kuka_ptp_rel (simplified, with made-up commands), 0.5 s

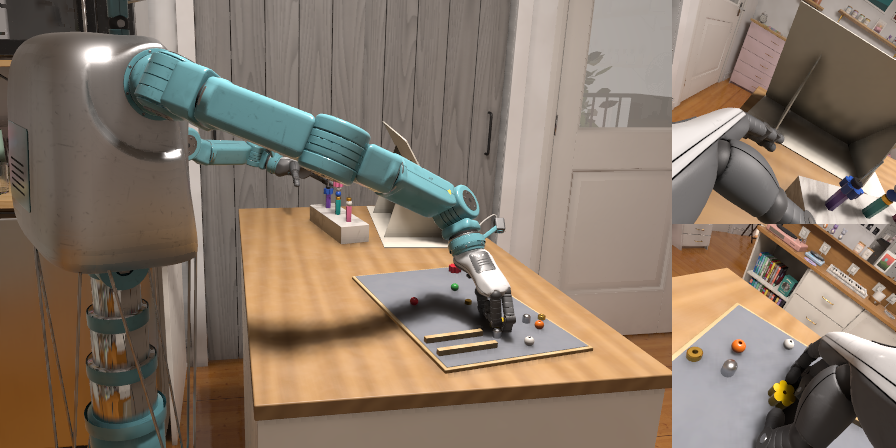R joints 66 58 -86 58 50 -77 132, 460 -624 6, 16 -8 -98, -42 -91 0, 20, tips 17 22 107, 17 72 108, 6 43 74. L joints 52 14 3 35 77 -68 -6, 635 193 95, -8 -92 -37, -99 4 12, 96, tips 15 12 123, 21 -106 124, 4 -106 125. Torso joints 382. Base. Camera -360 -1256 463, 57 77 -27, 81 -59 2

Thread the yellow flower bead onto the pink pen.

R: PTP_REL {A1 -0.11, A2 -0.08, A3 0.01, A4 -0.21, A5 0.00, A6 0.18, A7 -0.04}
R: GRIP(13.1)
R: SET_thumb({thumb_x 0.1, thumb_y 4.9, thumb_z -0.1})
R: SET_index({index_x 0.0, index_y -5.1, index_z 0.1})
R: SET_middle({middle_x 0.0, middle_y -0.6, middle_z 1.0})
L: PTP_REL {A1 -0.09, A2 0.00, A3 -0.01, A4 0.20, A5 -0.02, A6 -0.01, A7 0.11}
